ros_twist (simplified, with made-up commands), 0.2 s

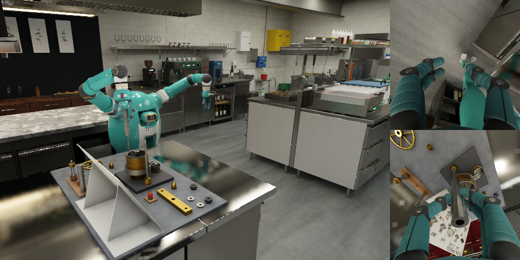R 476 -453 325, 10 -4 -99, 64 76 3, 11, tips 0 -13 145, 12 15 146, -12 16 146. L 364 385 218, -1 0 -100, 27 -96 0, 40, tips 0 29 145, 12 -28 146, -12 -28 146. Base. Camera 1544 -1213 658, -60 74 -30, 78 63 0

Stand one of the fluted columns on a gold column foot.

right_twist: {linear: {x: 0.000, y: -0.001, z: -0.028}, angular: {x: 0.00, y: 0.00, z: 0.00}}
right_gripper: {position: 0.000}
right_thumb: {thumb_x: 0.000, thumb_y: 0.000, thumb_z: 0.000}
right_index: {index_x: 0.000, index_y: 0.000, index_z: 0.000}
right_middle: {middle_x: 0.000, middle_y: 0.000, middle_z: 0.000}
left_twist: {linear: {x: 0.000, y: 0.000, z: 0.000}, angular: {x: 0.00, y: 0.00, z: 0.00}}
left_gripper: {position: 0.040}
left_thumb: {thumb_x: 0.000, thumb_y: 0.000, thumb_z: 0.000}
left_index: {index_x: 0.000, index_y: 0.000, index_z: 0.000}
left_middle: {middle_x: 0.000, middle_y: 0.000, middle_z: 0.000}
cmd_vel: {linear: {x: 0.000, y: 0.000}, angular: {z: 0.00}}
